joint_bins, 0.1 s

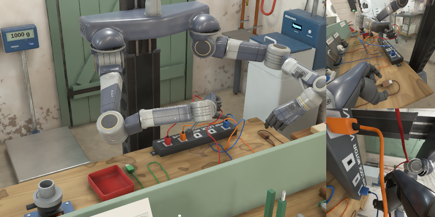R joints 16 65 -76 83 127 -75 -138, 340 137 102, -3 85 -53, -100 3 9, 28, tips 15 19 124, 15 79 125, 6 44 76, -10 40 66, -22 40 59. L joints 50 82 -86 53 123 -108 -70, 448 302 67, -47 -1 -88, -2 100 0, 25, tips 15 -19 124, 15 -74 126, 6 -44 74, -10 -40 66, -21 -39 59. Torso joints 469. Base. Camera 1516 -717 900, -78 40 -48, 46 89 0

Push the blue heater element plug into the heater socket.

132 133 130 133 130 129 145 52 128 135 127 128 122 127 128 128 127 128 128 128 128 128 128 127 126 128 125 128 127 128 66 128 128 128 128 128 128 128 128 128 128 128 128 128 128 128 128 128 128 128
